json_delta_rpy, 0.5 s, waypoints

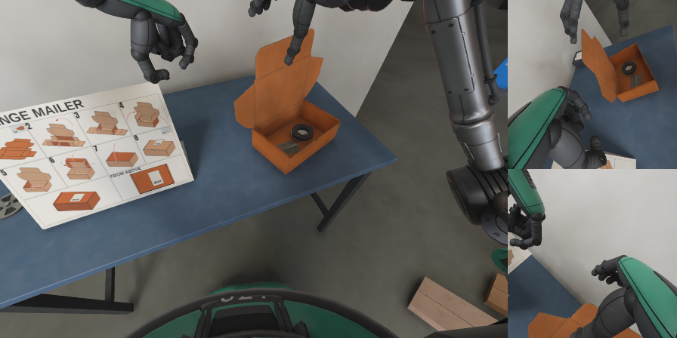R 510 -87 401, 41 31 -86, 69 52 51, 92, tips 15 -7 124, 21 100 126, 4 100 125, -13 101 122, -28 99 105. L 448 88 365, 0 2 -100, -79 61 1, 15, tips 17 -26 106, 17 -68 107, 7 -44 74, -10 -40 66, -21 -39 60. Base. Head -5 50. Camera 101 -18 550, 59 -5 -81, -9 -100 0

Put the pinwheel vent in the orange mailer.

{"right": {"position": {"x": 3.6, "y": 10.1, "z": -0.7}, "rotation": {"roll": -0.6, "pitch": 0.2, "yaw": 0.0}, "index": {"index_x": 0.1, "index_y": 0.1, "index_z": -0.7}, "middle": {"middle_x": 0.0, "middle_y": -0.2, "middle_z": 0.0}, "ring": {"ring_x": -0.1, "ring_y": 0.8, "ring_z": 0.0}, "little": {"little_x": -0.3, "little_y": 1.8, "little_z": -1.3}}, "left": {"position": {"x": 3.5, "y": 9.5, "z": -2.0}, "rotation": {"roll": -0.8, "pitch": 0.2, "yaw": 0.0}, "grip": 0.15, "thumb": {"thumb_x": -0.5, "thumb_y": 0.7, "thumb_z": -0.5}, "index": {"index_x": -0.4, "index_y": -0.5, "index_z": 0.3}, "middle": {"middle_x": 0.0, "middle_y": 0.0, "middle_z": 0.1}, "ring": {"ring_x": 0.0, "ring_y": 0.0, "ring_z": -0.2}, "little": {"little_x": 0.3, "little_y": 0.0, "little_z": -0.7}}, "base": {"forward": 29.7, "left": 110.0, "turn_left": 13.4}, "head": {"pan": 0.1, "tilt": 0.0}}
